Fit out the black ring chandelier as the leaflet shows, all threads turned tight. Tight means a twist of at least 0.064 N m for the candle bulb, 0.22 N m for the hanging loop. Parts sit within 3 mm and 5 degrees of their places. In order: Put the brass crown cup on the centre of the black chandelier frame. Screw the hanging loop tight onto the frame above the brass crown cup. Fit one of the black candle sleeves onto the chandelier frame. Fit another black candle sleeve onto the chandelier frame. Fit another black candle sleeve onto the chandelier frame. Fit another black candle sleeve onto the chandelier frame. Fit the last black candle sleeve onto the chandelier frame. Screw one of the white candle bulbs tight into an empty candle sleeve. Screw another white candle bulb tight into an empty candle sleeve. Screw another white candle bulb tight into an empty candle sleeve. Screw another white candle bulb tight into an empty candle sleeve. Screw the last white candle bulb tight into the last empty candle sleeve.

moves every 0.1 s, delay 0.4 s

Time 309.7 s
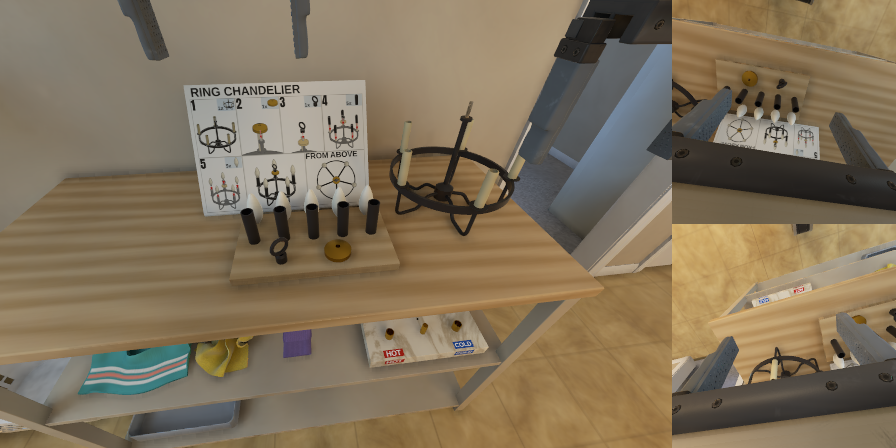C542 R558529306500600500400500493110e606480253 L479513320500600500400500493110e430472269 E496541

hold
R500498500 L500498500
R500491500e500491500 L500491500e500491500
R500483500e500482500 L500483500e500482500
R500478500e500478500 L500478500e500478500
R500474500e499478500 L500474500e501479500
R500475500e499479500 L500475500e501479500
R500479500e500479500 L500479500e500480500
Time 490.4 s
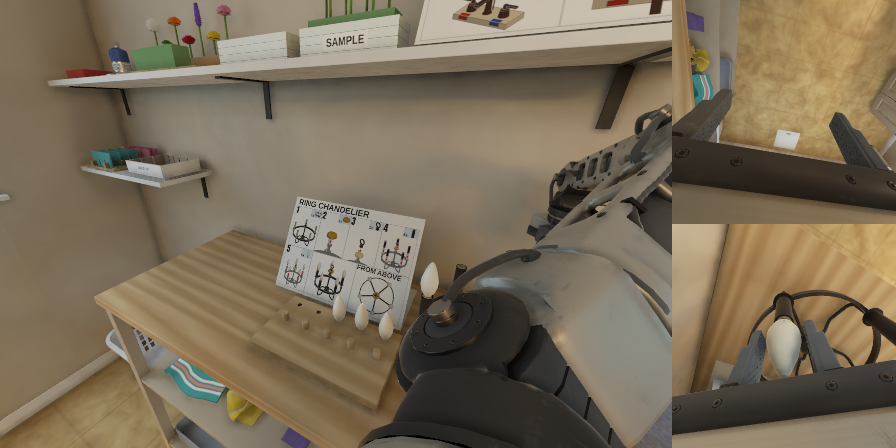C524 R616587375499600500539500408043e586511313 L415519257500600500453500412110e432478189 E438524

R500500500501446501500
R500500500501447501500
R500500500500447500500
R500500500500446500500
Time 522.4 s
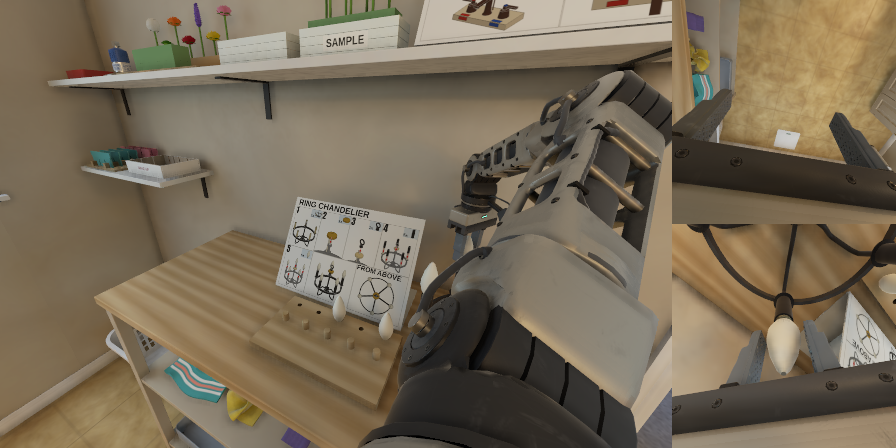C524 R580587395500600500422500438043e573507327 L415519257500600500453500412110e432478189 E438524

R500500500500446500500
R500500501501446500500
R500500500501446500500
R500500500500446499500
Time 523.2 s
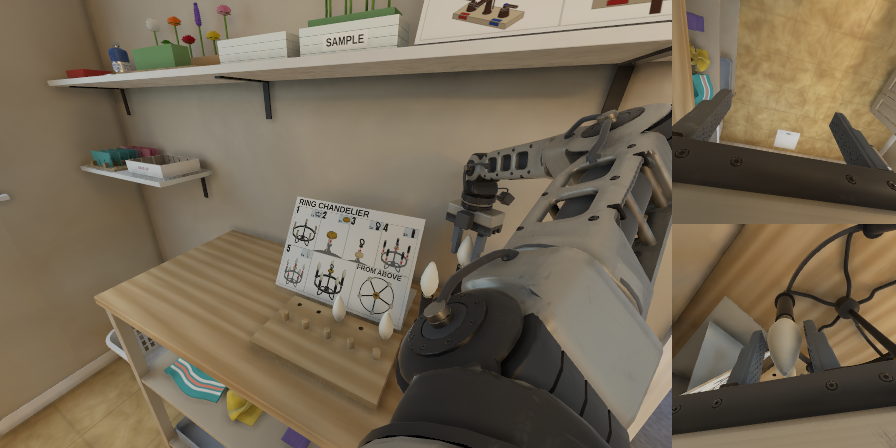C524 R580586395500600500568501427043e580514325 L415518257500600500453500412110e432478189 E438524

R500501500500446500500
R500500500500446500500
R500500500500446500500e504509499
R500500500500446500500
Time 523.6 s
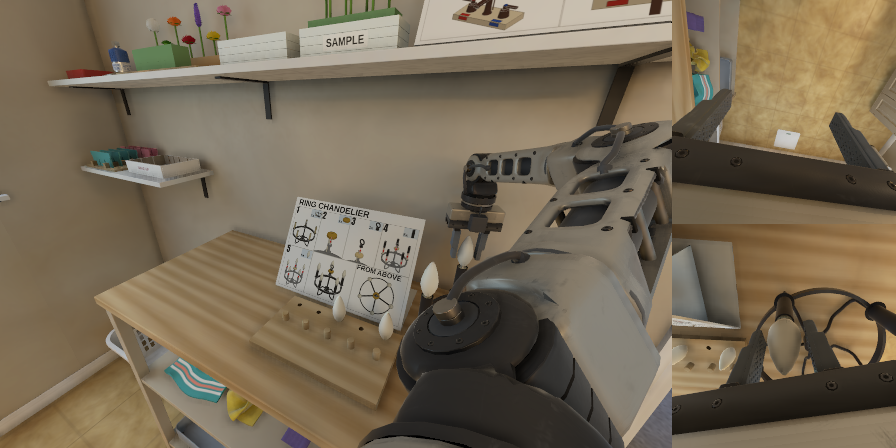C524 R580587395500600500600500501043e582518324 L415519257500600500453500412110e432478189 E438524

R500500500500446500500
R500500500500446500500
R500500500500446500500
R500500500500446500500e503508499
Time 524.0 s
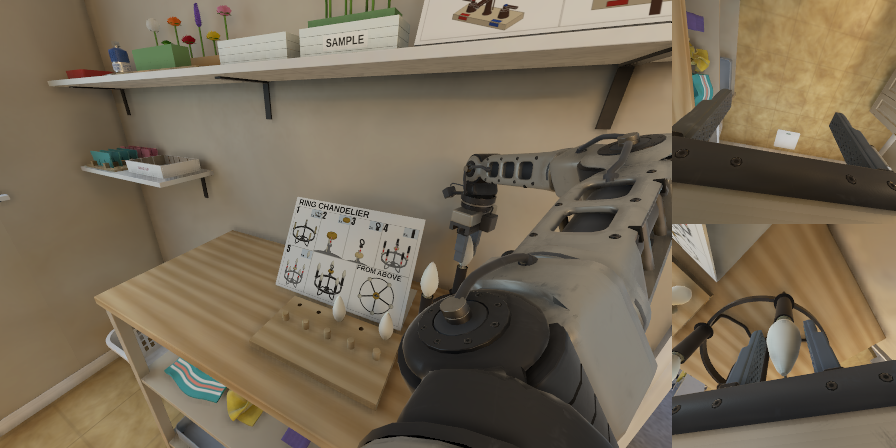C524 R580587395500600500567500574043e583521324 L415519257500600500453500412110e432478189 E438524

R500500500500446500500
R500500500500446500500
R500500500500451500500
R500500500500461500500
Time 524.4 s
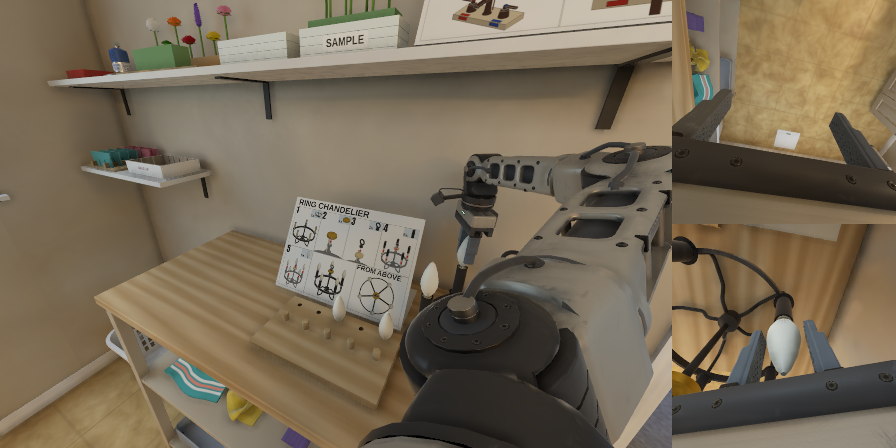C524 R580587395500600500491500600043e584524324 L415519257500600500453500412110e432478189 E438524

R500500500500475500487
R500500500500490500500
R500500500500498500500
hold
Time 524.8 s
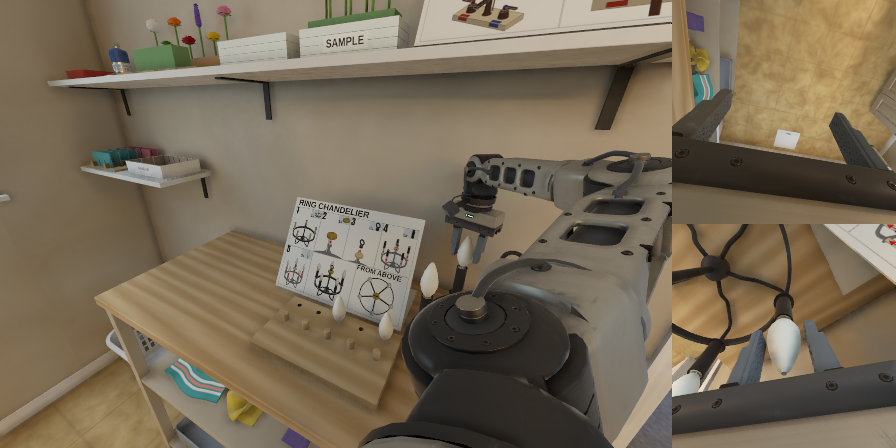C524 R580587395500600500424500565043e585526323 L415519257500600500453500412110e432478188 E438524

hold
hold
R500500500500513500500e500501500
R500500500500527500500
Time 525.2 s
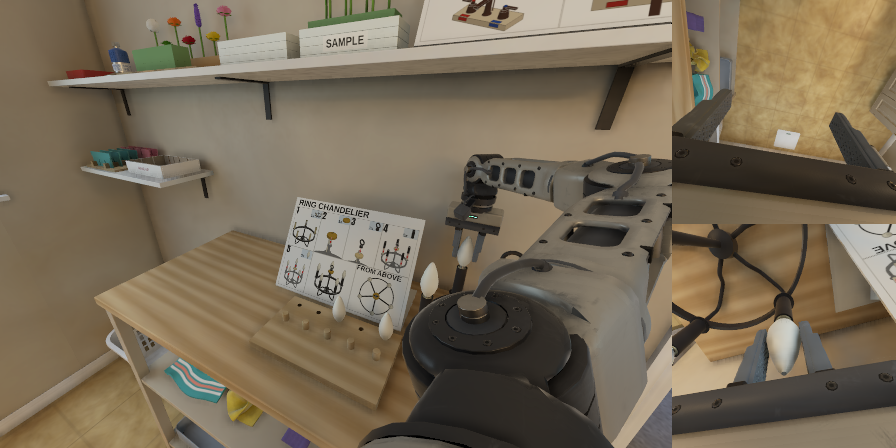C524 R580587395500600500415500553034e585526323 L415519257500600500453500412110e432478188 E438524

R500500500500540500500
R500500500500549500500e499496500
R500500500500553500500
R500500500500554500500
R500500500500554500500e499496500
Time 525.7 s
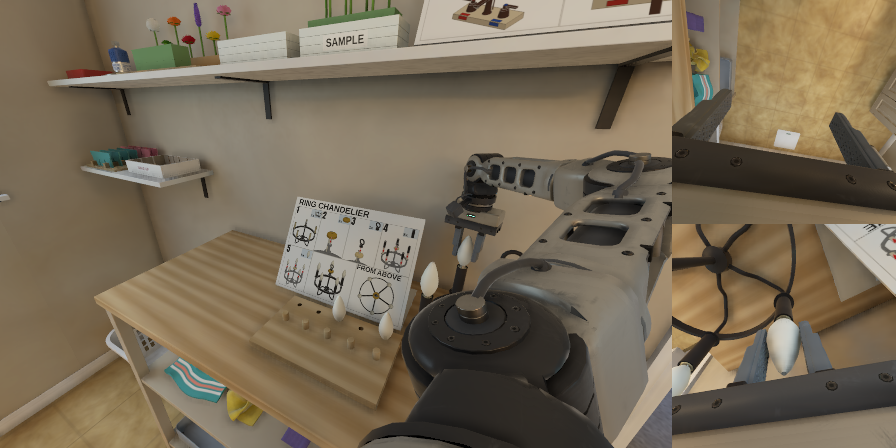C524 R580587395500600500440500580034e584525323 L415519257500600500453500412110e432478189 E438524

R500500500500554500500
R500500500500554500500
R500500500500554500500
R500500500500554500500e498496501
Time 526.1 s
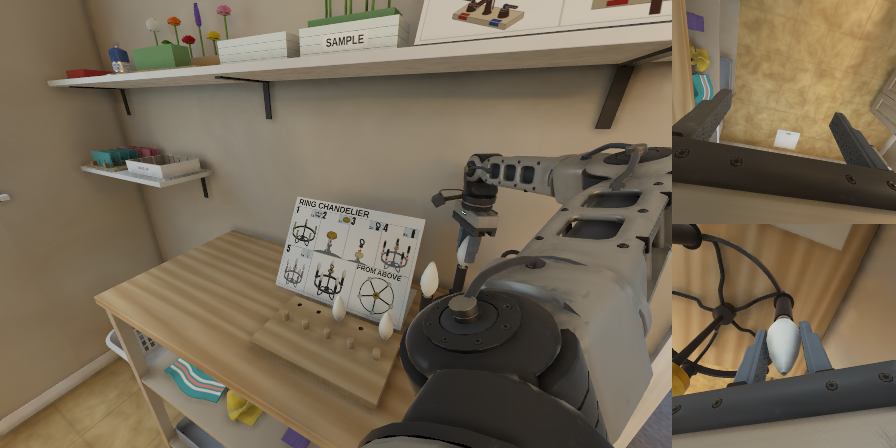C524 R581587395500600500518500598034e584523324 L415519257500600500453500412110e432478189 E438524

R500500500500554500500
R500500500500554500500
R500500501500554500500
R500500501500554501500
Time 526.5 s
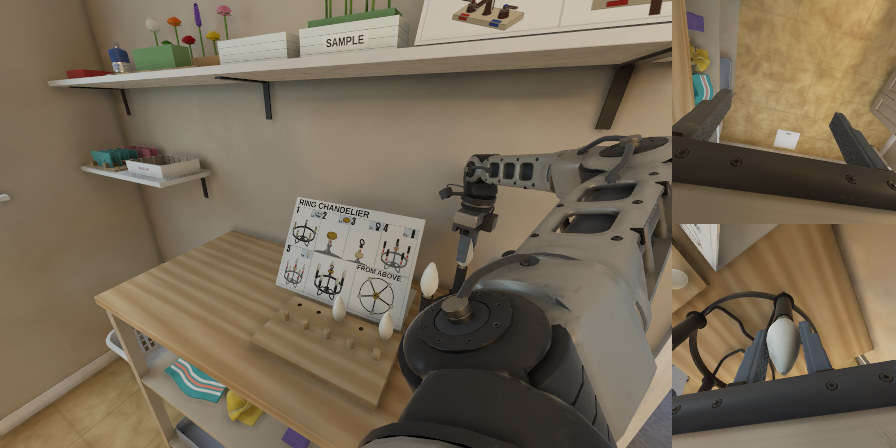C524 R581587395500600500585500553034e583520324 L415519257500600500453500412110e432478189 E438524

R500500501500554500500e497495501
R500501500500554500500
R500501500500554500500
R500501500500554500500
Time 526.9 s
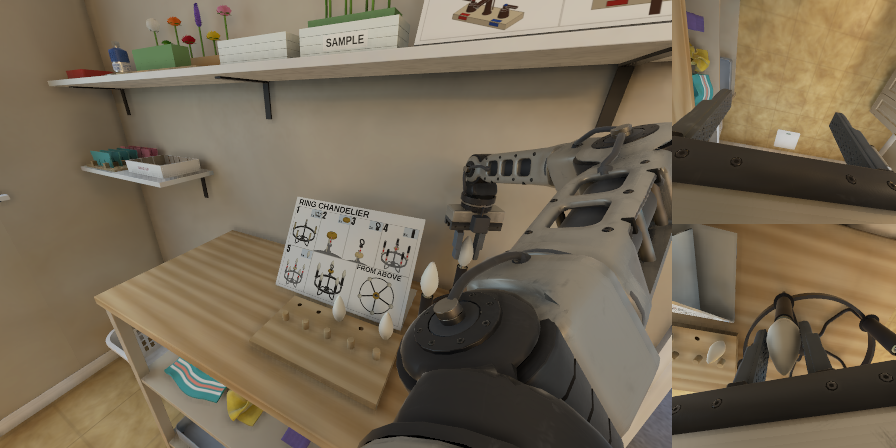C524 R580587395500600500597500474034e581517325 L415519257500600500453500412110e432478189 E438524

R500501500500554500500
R500501500500554500500
R500501500500554500500e495494502
R500501500500554500500
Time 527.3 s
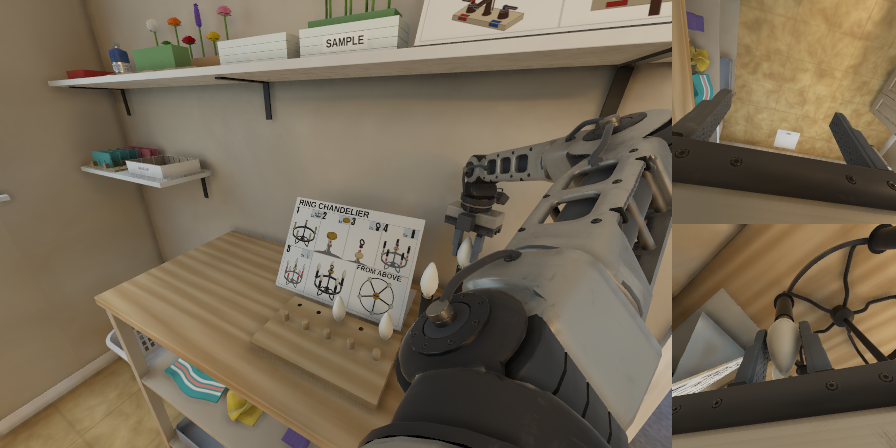C524 R580587395500600500546500411034e579514325 L415519257500600500453500412110e432478189 E438524

R500501500500554500500
R500501500500554500500
R500501500500552500500
R500501500500543500500e494496503
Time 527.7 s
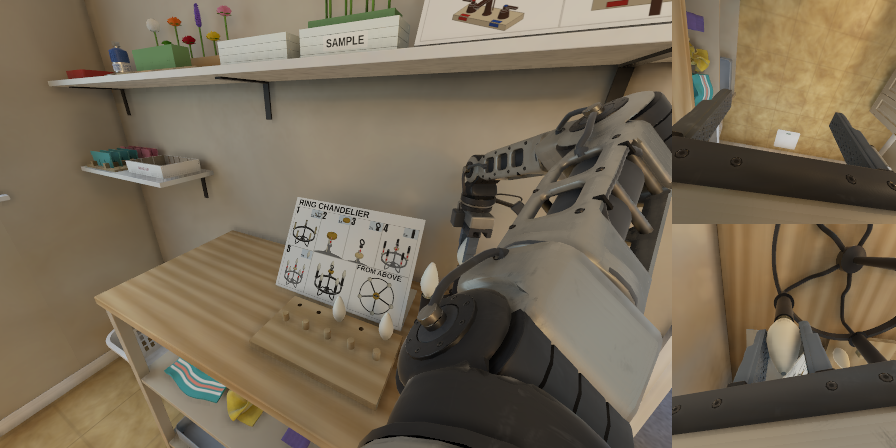C524 R580587395500600500465500406034e576510327 L415519257500600500453500412110e432478189 E438524

R500501500500532500500
R500501500500518500500
hold
hold
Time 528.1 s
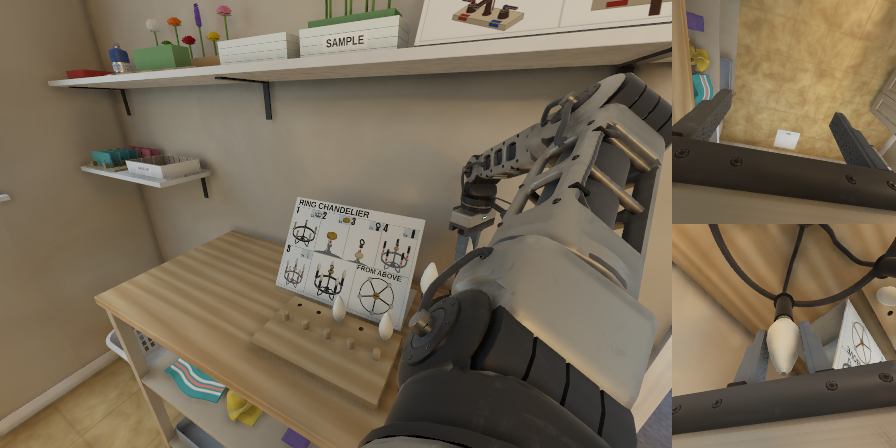C524 R580587395500600500410500456034e572507328 L415519257500600500453500412110e432478189 E438524

R500500500500500500510
hold
hold
hold
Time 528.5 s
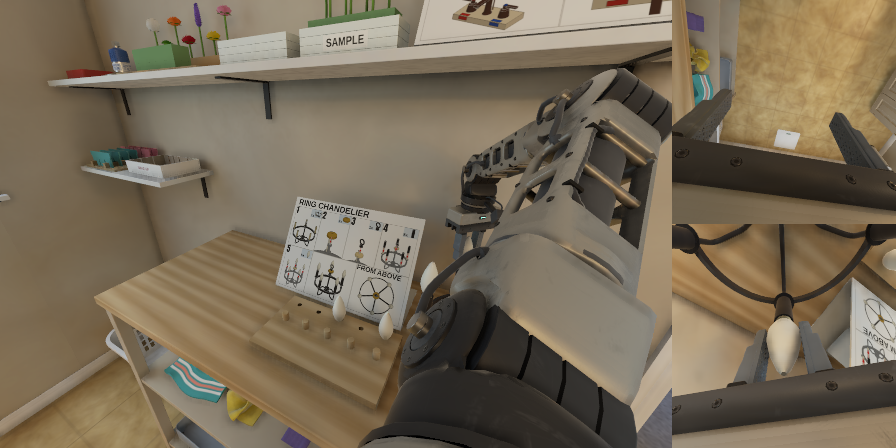C524 R580587395500600500404500471034e571506329 L415519257500600500453500412110e432478189 E438524

R500500500500497500500
R500500500500486500500
R500500500500473500500
R500500500500459500500
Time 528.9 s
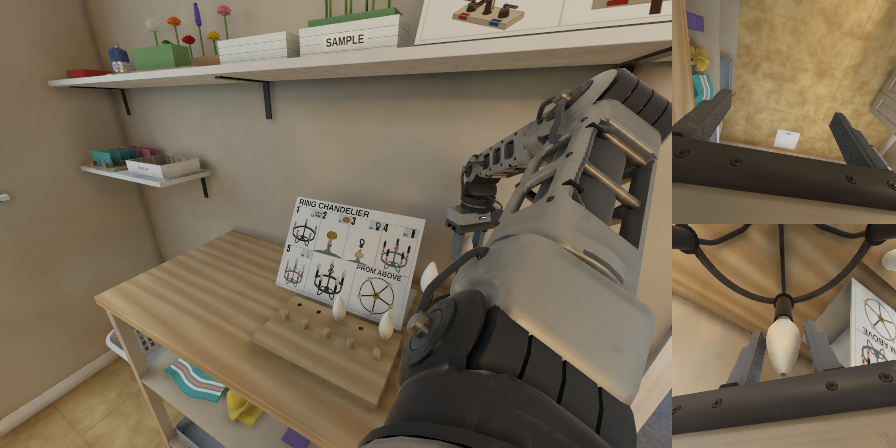C524 R580587395500600500404500471044e571506328 L415519257500600500453500412110e432478189 E438524

R500500500500448500500
R500500500500444500500e511511496
R500500500500443500500
R500500500500442500500
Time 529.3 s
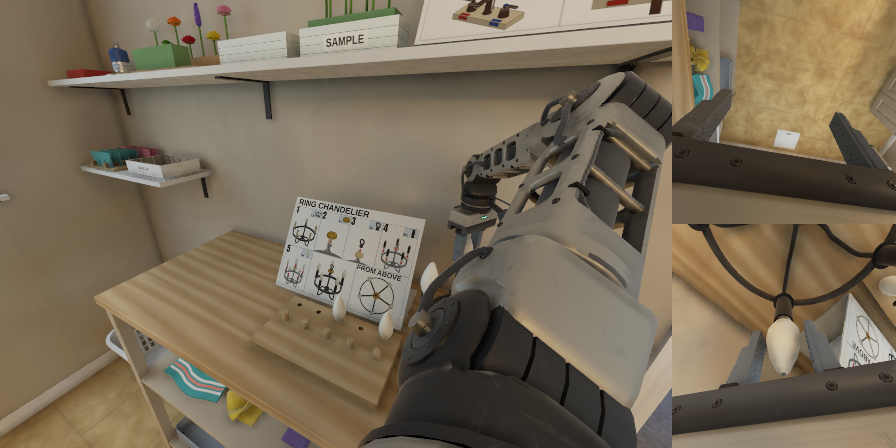C524 R580587395500600500423500436044e573507328 L415519257500600500453500412110e432478189 E438524

R500500500500442500500
R500500501500443500500
R500500500500443499500
R500500500501443500500e508510496
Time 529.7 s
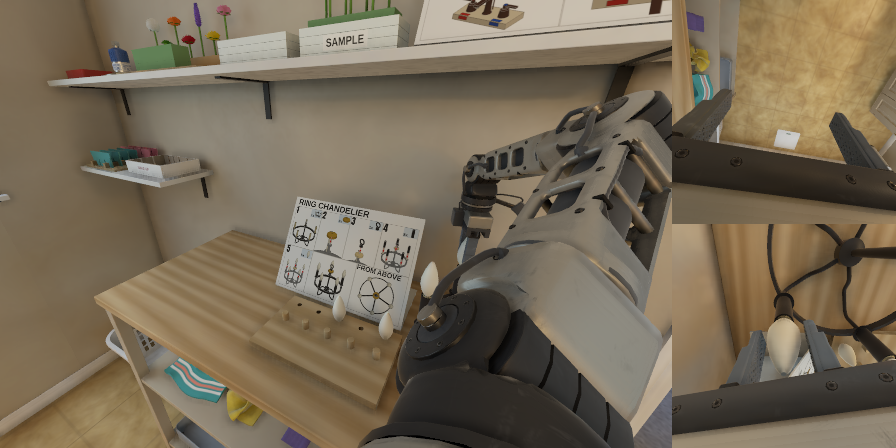C524 R580587395500600500500500400044e577512326 L415519257500600500453500412110e432478189 E438524

R500500500500443500500
R500501500500443500500
R500500500500443500500
R500500500500443500500
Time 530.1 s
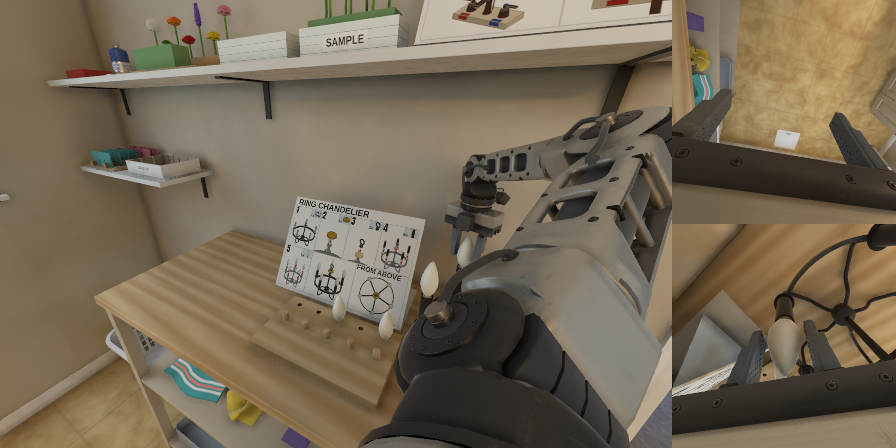C524 R580587395500600500577500436044e580515325 L415519257500600500453500412110e432478189 E438524

R500500500500442500500e505510498
R500500500500442500500
R500500500500443500500
R500500500500443500500
